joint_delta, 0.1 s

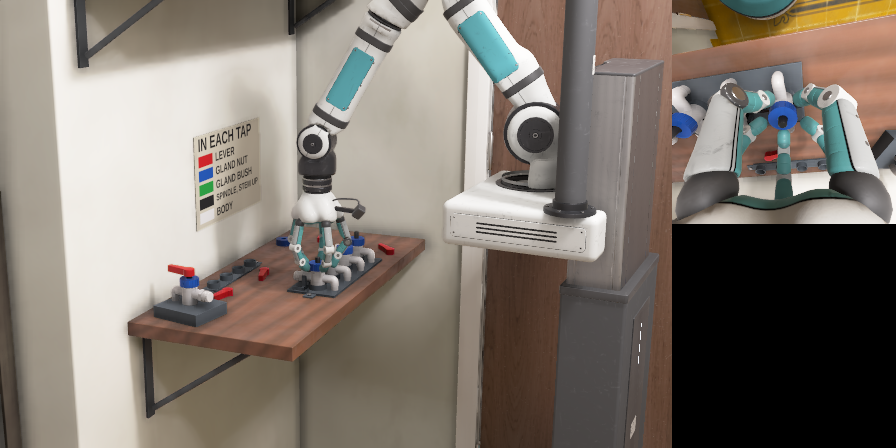R joints -16 27 123 0 30 -17, 474 115 64, 0 0 -100, 84 54 0, 45, tips 0 -31 147, 29 -10 147, 18 24 147, -18 24 146, -30 -9 147. Torso joints 705. Base. Camera -485 1873 666, 45 -86 -25, -89 -46 0

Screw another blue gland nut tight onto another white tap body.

R499500500499500237500t500500500i500500500m500500500r500500500l500500500 B500500500
